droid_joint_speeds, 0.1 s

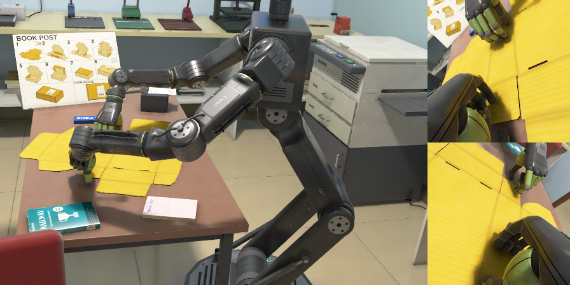R joints 48 13 -46 62 69 -71 -52, 535 -29 17, -5 0 -100, 18 98 -1, 45, tips 15 16 124, 21 77 125, 4 76 124, -13 78 122, -28 80 110. L joints 47 35 -51 60 97 -60 -71, 555 206 -1, 5 -12 -99, -31 94 -12, 25, tips 16 -19 107, 16 -75 107, 6 -43 75, -10 -40 67, -21 -39 60. Torso joints 433. Base. Camera 138 1577 762, 3 -91 -40, -100 -6 8

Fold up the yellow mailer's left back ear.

[-0.02, -0.02, 0.01, -0.15, 0.02, 0.06, -0.14, 0.52, 0.000, 0.000, 0.000, 0.000, 0.000, 0.000, 0.000, 0.000, 0.000, 0.000, 0.000, 0.000, 0.000, 0.000, 0.000, 0.02, -0.03, 0.00, -0.05, 0.00, -0.01, -0.02, 0.74, 0.000, 0.000, 0.000, 0.000, 0.000, 0.000, 0.000, 0.000, 0.000, 0.000, 0.000, 0.000, 0.000, 0.000, 0.000, -0.001, 0.000, 0.000, 0.00]
